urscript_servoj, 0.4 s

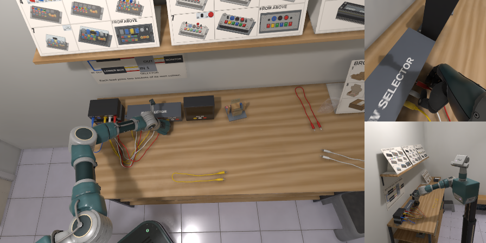R joints 78 14 127 74 -81 -38 37, 429 -574 22, 45 19 -87, -53 -73 -43, 10, tips 17 29 106, 17 65 108, 6 43 74, -10 40 66, -22 39 59. Torso joints 852. Base. Camera -161 -434 1276, 38 -18 -91, -61 -79 -10
servoj([1.3617, 0.2380, 2.2107, 1.2994, -1.4194, -0.6644, 0.6424])
rq_move(228)
set_thumb([0.017, 0.029, 0.106])
set_index([0.017, 0.065, 0.108])
set_middle([0.006, 0.043, 0.074])
set_ring([-0.010, 0.040, 0.066])
set_little([-0.022, 0.039, 0.059])
set_torso([0.852])
set_base([0.000, 0.000, 0.0000])

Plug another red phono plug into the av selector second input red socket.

servoj([1.3562, 0.2384, 2.2117, 1.2917, -1.4193, -0.6620, 0.6485])
rq_move(230)
set_thumb([0.018, 0.030, 0.106])
set_index([0.017, 0.063, 0.108])
set_ring([-0.010, 0.040, 0.065])
set_little([-0.021, 0.039, 0.059])
